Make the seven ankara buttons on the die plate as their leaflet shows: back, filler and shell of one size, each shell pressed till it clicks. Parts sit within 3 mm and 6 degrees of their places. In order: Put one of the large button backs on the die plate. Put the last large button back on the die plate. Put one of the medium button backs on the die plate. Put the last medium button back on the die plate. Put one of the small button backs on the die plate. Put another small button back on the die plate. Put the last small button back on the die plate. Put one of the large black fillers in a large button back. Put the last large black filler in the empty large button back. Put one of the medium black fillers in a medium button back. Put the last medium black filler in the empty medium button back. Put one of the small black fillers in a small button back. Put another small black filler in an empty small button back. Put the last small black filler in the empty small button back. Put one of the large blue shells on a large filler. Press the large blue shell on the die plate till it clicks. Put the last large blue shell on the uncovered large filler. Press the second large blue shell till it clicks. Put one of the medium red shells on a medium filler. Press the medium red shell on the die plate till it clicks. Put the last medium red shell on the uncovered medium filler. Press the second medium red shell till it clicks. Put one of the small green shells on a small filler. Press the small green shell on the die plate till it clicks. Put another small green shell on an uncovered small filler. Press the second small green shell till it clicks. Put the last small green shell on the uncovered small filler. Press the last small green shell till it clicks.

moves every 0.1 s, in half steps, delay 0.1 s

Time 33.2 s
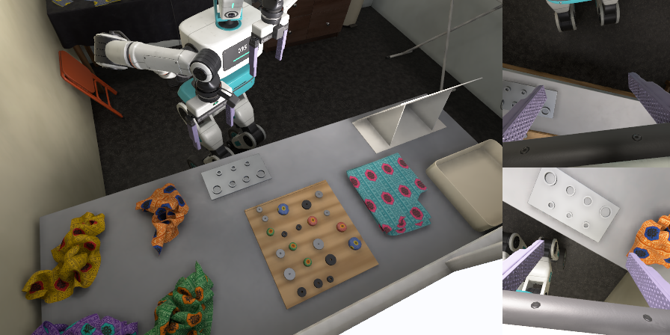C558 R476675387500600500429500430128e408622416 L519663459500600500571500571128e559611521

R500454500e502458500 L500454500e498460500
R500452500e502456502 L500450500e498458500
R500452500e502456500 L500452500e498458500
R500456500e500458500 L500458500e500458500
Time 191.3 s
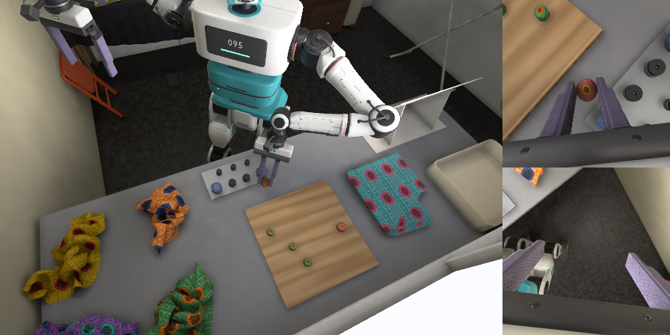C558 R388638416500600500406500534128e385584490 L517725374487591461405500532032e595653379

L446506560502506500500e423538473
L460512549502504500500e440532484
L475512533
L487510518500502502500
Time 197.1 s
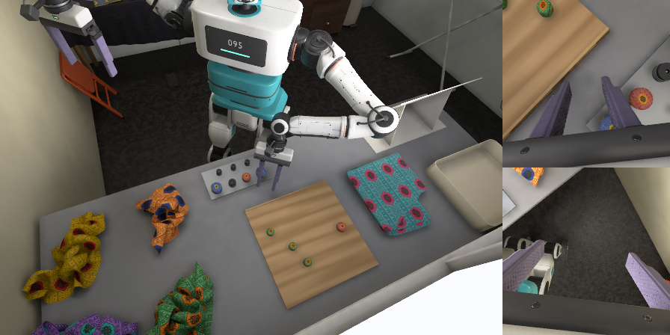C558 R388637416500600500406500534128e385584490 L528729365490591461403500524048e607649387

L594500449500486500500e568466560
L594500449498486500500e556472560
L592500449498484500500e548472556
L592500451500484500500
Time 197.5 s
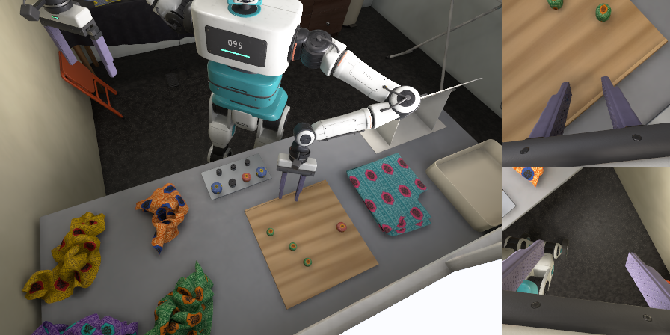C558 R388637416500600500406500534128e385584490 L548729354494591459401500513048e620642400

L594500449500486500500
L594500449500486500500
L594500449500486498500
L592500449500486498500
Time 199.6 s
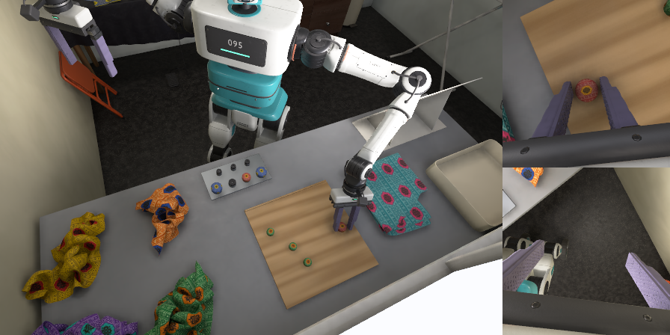C558 R388638416500600500406500534128e385583490 L592736330504591460401500490043e627638411

L500500498500500500489
hold
hold
hold
hold
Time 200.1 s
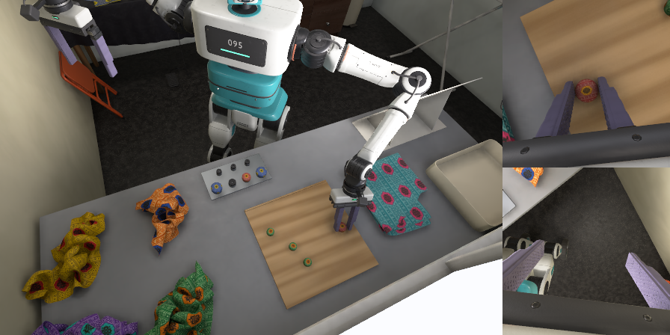C558 R388638416500600500406500534128e384583490 L592736330504591460401500490035e627638411

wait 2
L500500500500500500497
L500500500500500500496
L500500500500500500490
hold
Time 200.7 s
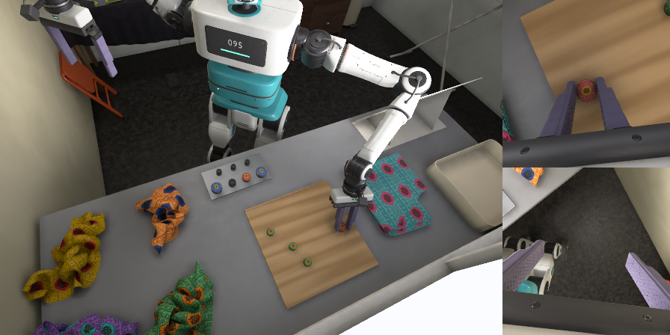C558 R388638416500600500406500534128e384583490 L592736330504591460401500490031e627638411

L500500500500500500515
hold
hold
hold
hold
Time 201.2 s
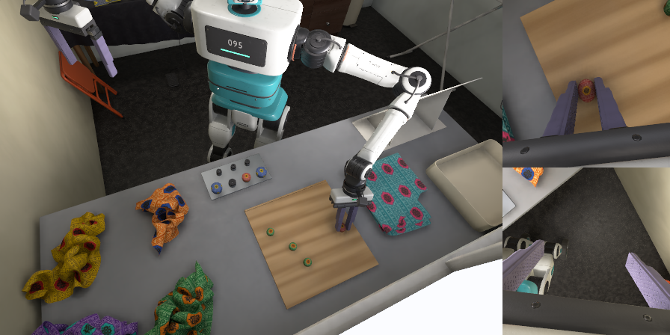C558 R388638416500600500406500534128e384583490 L592736330504591460401500490037e627638411

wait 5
L500500500500500500488
hold
hold
hold
hold
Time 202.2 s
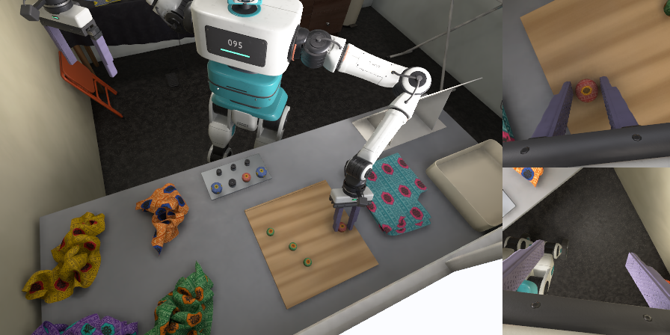C558 R388638416500600500406500534128e384583490 L592736330504591460401500490035e627638411

hold
hold
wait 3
L500478500
L500458502
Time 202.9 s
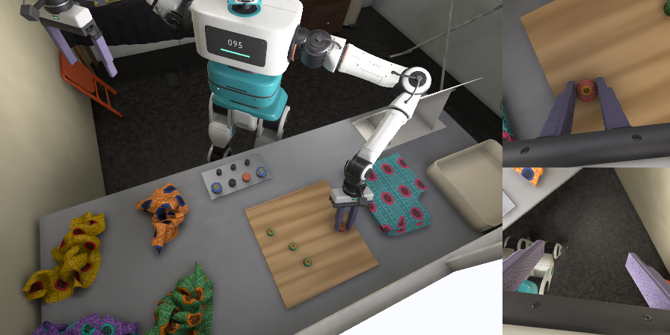C558 R388638416500600500406500534128e384583490 L592736330504591460401500490032e627637412

L492450506
L480454511500502500500
L457470521500506500500
L439490530500508500500
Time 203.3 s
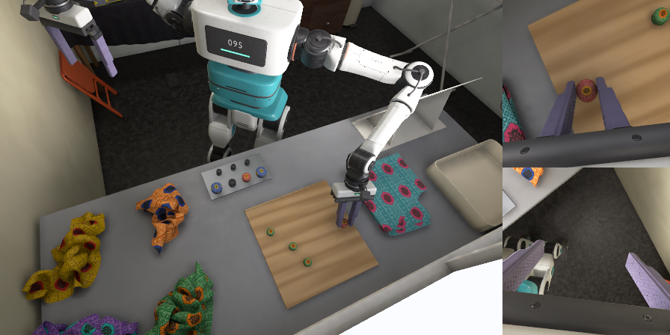C558 R388638416500600500406500534128e385583490 L590727331504591459400500491032e629635415

L423502539500510500500
L413502543500512500500
L410500545502514500500
L410500545502512500500
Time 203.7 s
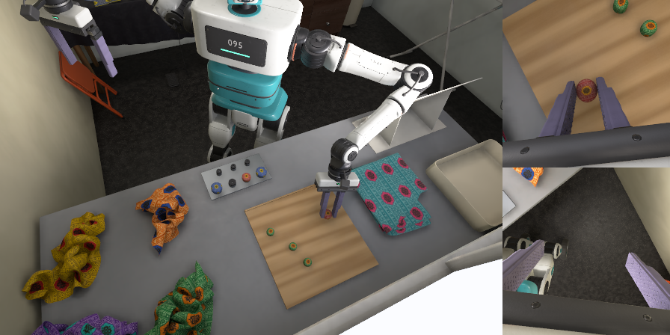C558 R388638416500600500406500534128e385583490 L572725340501591459400500499032e627637410

L410500545500512500500e479514459
L410500545500512502500e475512457
L410500545500512502500e466518451
L410502547502512500500e460522445
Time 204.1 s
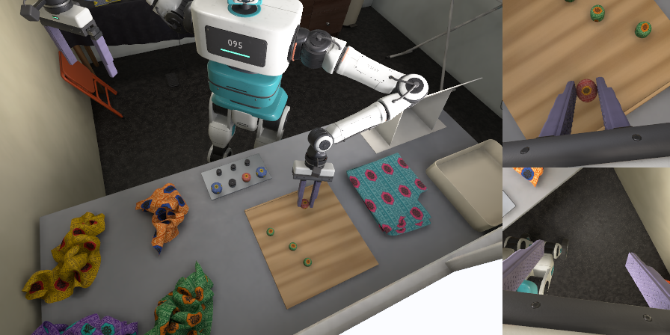C558 R388638416500600500406500534128e385584490 L552725350496591459400500508032e621641401

L412502547502512500500e452522442
L410500545500514500500
L410500545500514500500
L410500545500512500500
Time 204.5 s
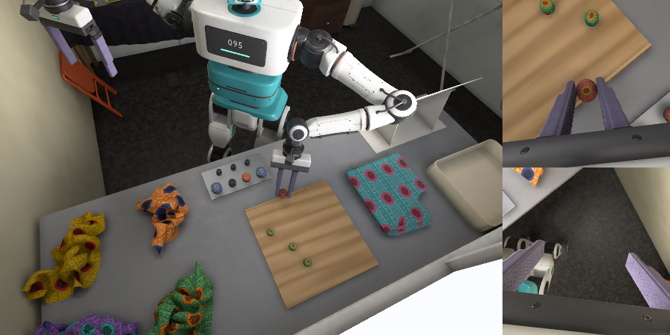C558 R388637416500600500406500534128e385583490 L533725360493591460402500518032e609647388

L410500545500512502500e418528445
L410500545500512502500
L412500545502512500500
L412502547502512500500
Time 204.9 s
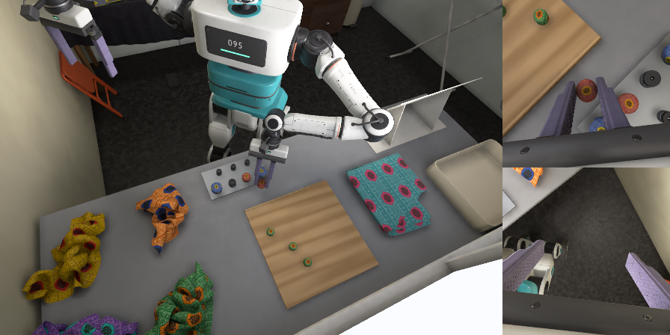C558 R388638416500600500406500534128e385584490 L513725370489591460404500527032e590653377

L417504543500512500500
L427506538500510500500e415520479
L445510528500508502500
L463512519500506502500
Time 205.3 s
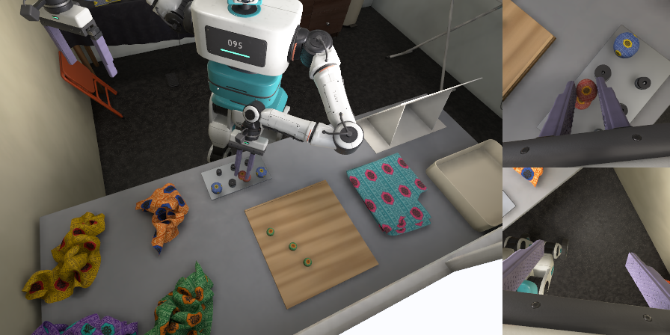C558 R388638416500600500406500534128e385584490 L497726378486591462406500534032e575658372

L482508509
hold
hold
hold
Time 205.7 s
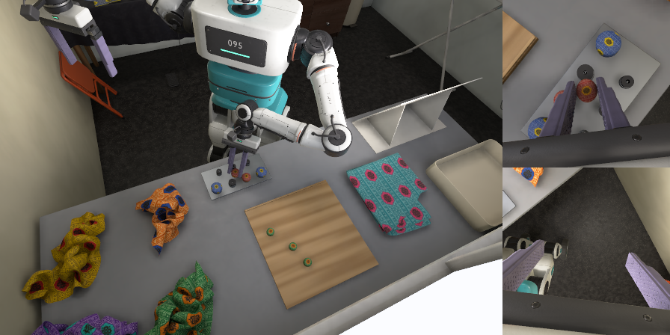C558 R388638416500600500406500534128e385584490 L492728381485591462407500536032e569660372

L491502476
L481504455
L485512461
L493518482
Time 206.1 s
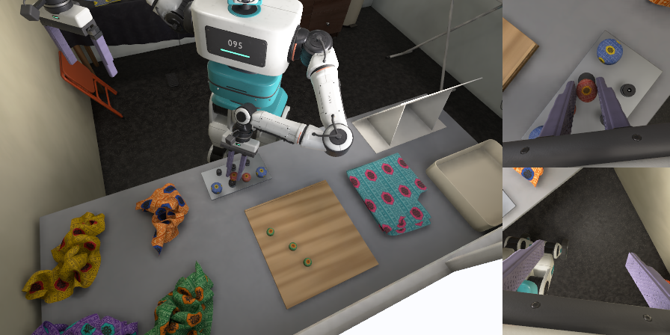C558 R388638416500600500406500534128e385584490 L491728376485591462407500536032e569659372

L498520494
L500518500
L500516500
L500512500
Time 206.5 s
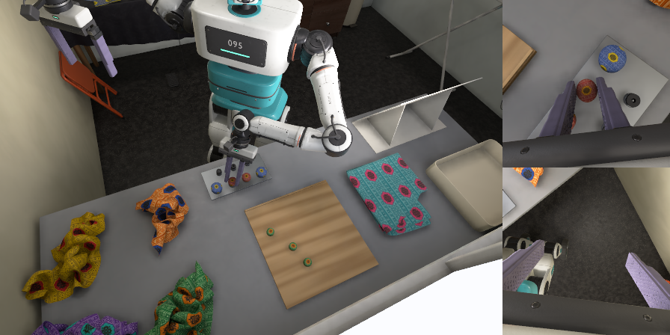C558 R388638416500600500406500534128e385584490 L490732373485591462407500536032e569661372

L500506500
hold
hold
L500506502500500498513
hold
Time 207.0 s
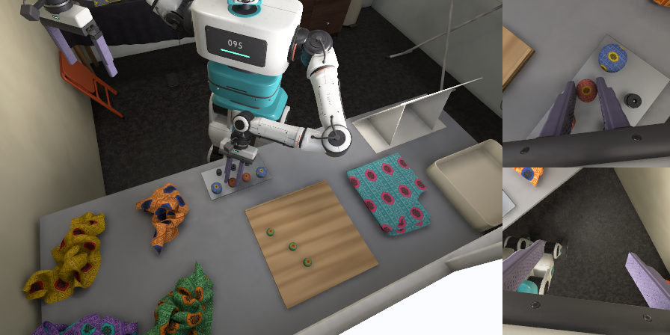C558 R388638416500600500406500534128e385584490 L490733373485591462407499536032e570661372

hold
hold
hold
hold
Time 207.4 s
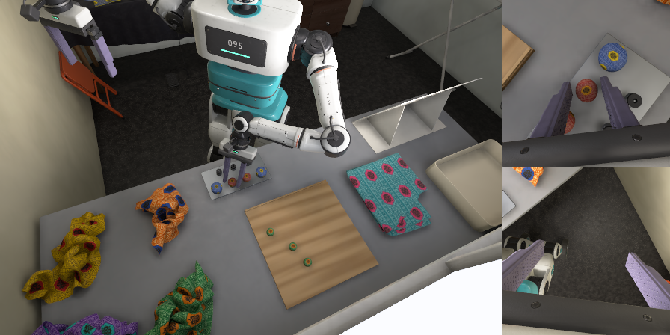C558 R388638416500600500406500534128e385584490 L490734373485591462407500536045e569662372

L500492500
L500480500
L500474498
L498478494e500482494
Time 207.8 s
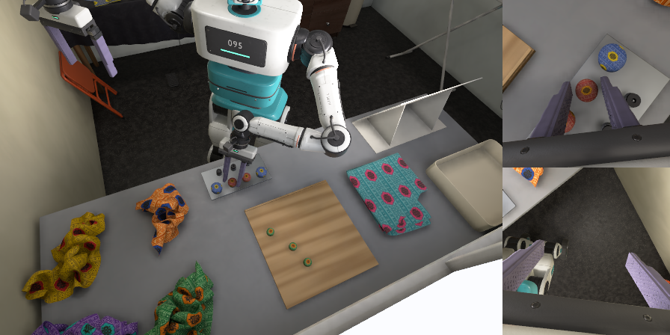C558 R388638416500600500406500534128e385584490 L490732374485591462407500536045e569661372

L498488492
hold
L500498498
L500498500
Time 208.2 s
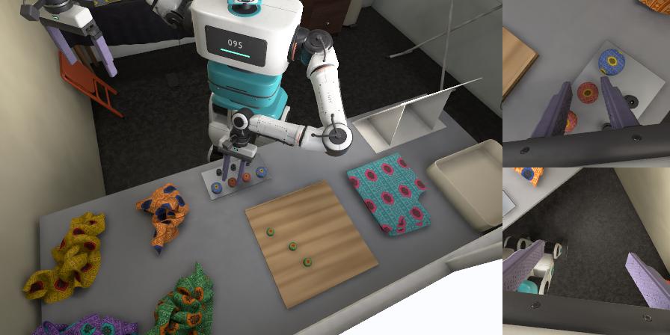C558 R388638416500600500406500534128e384583490 L489729373485591462407500536045e569658371

hold
L500500500500500500460
L500500500500500500460
L500500500500500500460
hold
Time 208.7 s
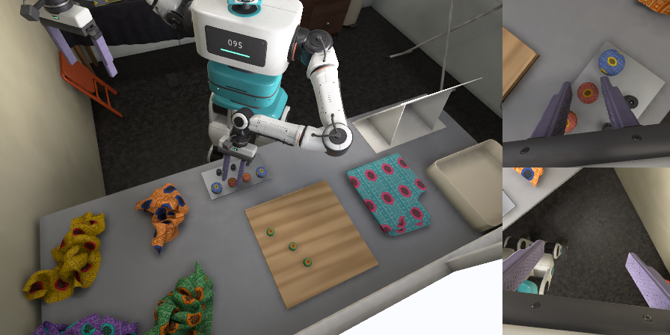C558 R388638416500600500406500534128e384583490 L489729373485591462407500536035e569658371

L500500500500500500465
hold
hold
hold
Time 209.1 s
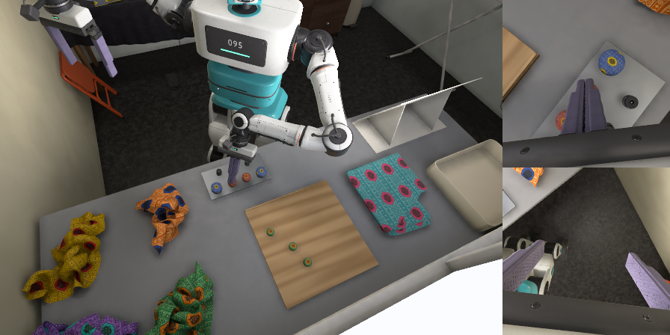C558 R388638416500600500406500534128e384583490 L489729373485591462407500536000e569658371

L500504500
L500510500
L500514500
L500514500
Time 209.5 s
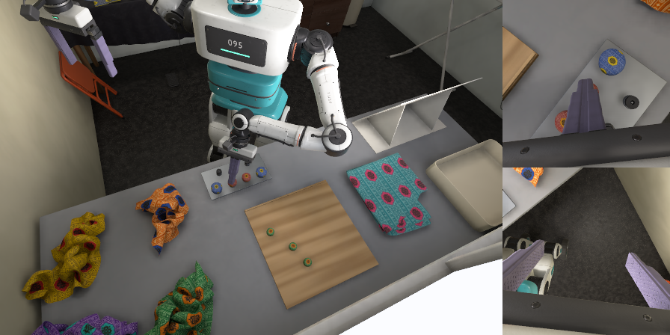C558 R388638416500600500406500534128e384583490 L489730372485591462407500536000e569659372

L500518502
L502522502
L500524500
hold
hold
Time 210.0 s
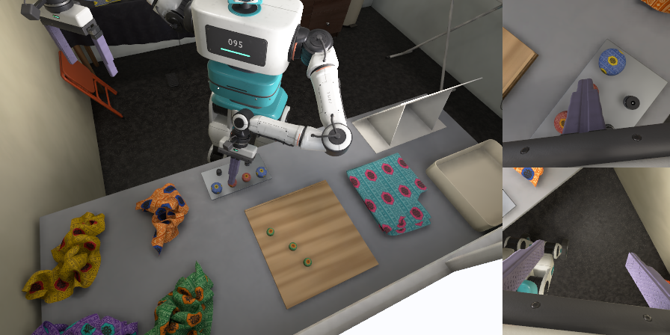C558 R388637417500600500406500534128e384583490 L489730372485591461407500536000e569659372

L500504500
L504488498504500500540
L515486482
L529494463502500498500
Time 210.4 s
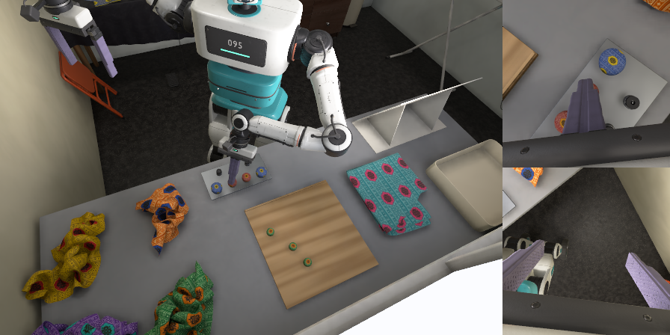C558 R388638416500600500406500534128e384584490 L489730372485591462407500536000e569659372

L544502443506500498500
L552502428508500498500e564470510
L557500424508500496500e560466510
L557500424506500496500e552472512
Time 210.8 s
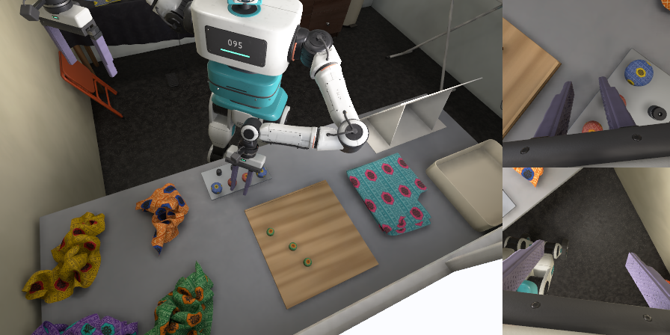C558 R388638416500600500406500534128e384584490 L498729361487593466407500536040e581654373

L557500424506500498500e544476513
L557500424508500498500
L559502424508500496500
L556502426506500496500
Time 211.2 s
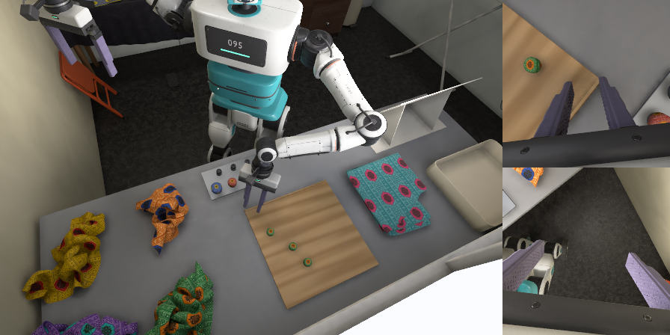C558 R388637416500600500406500534128e385583490 L511729344489595471407500536040e591648376

L552500430506500498500
L546502437506500498500
L536506453
L525506469502500498500
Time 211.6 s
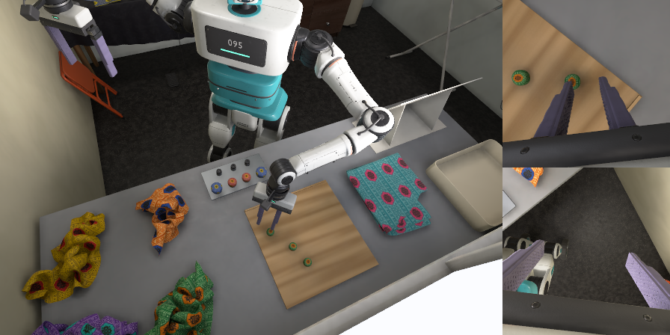C558 R388638416500600500406500534128e385584490 L522730329490597477407499536040e594647377

L513504484
hold
L500500500
hold
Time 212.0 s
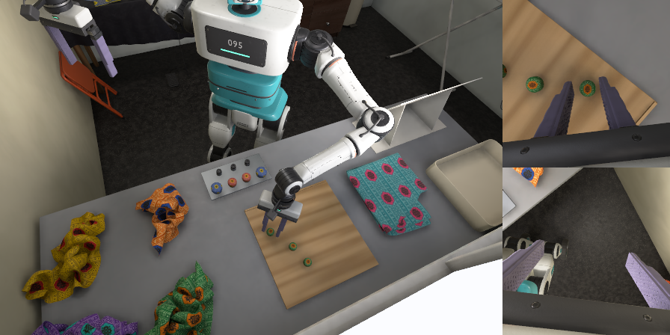C558 R388638416500600500406500534128e384584490 L526730325491597478407500536040e594647377

L500504500500500500495
L500520502
L500536502
L500530500
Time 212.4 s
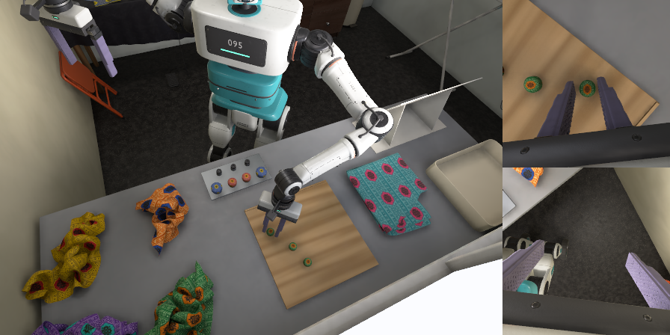C558 R388638416500600500406500534128e385584490 L526735325491597478407500536035e594649377

L500518500
hold
hold
L500500500500500500489
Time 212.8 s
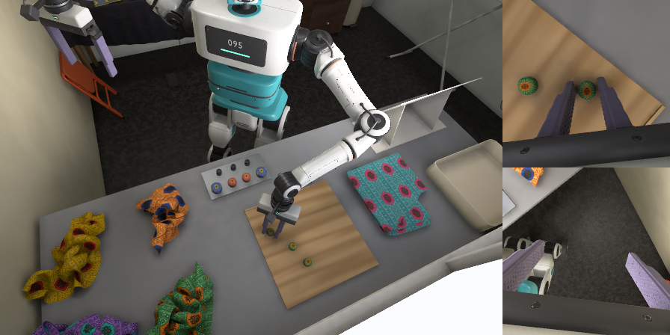C558 R388638416500600500406500534128e385584490 L526737325491597478407500536035e593650377

hold
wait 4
L500500500500500500497
hold
hold
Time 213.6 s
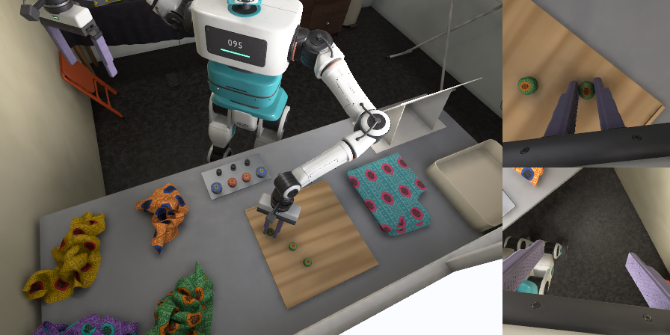C558 R388638416500600500406500534128e385584490 L526737325491597478407500536024e593650377

L500478500500500500496
L500456502500500500509
L498448510
L495456516
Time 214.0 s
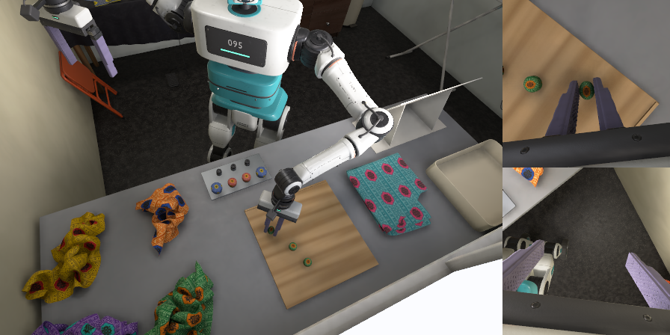C558 R388638416500600500406500534128e385584490 L526729326491597477407500536023e595647378

L496474512
hold
hold
L493498526
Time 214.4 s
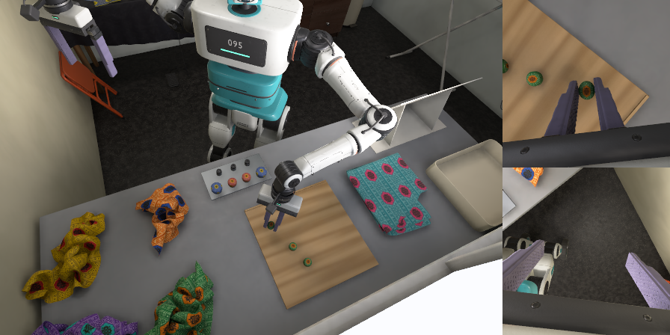C558 R388638416500600500406500534128e385584490 L525726327491597478407500536024e596646378

L486498554
L483498577
L479500595
L475502603
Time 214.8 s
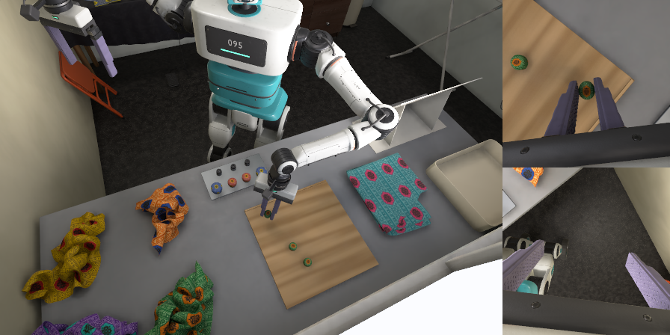C558 R388638416500600500406500534128e385584490 L522726340491597477407500536024e597646379

L475502603
L475500603
L475500603e480508489
L475500601
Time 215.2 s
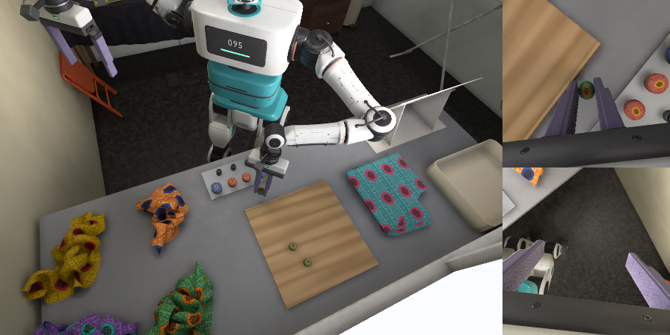C558 R388638416500600500406500534128e385584490 L516726363491597477407500536024e597648379

L475500601
L477502603
L477502601
L477504595
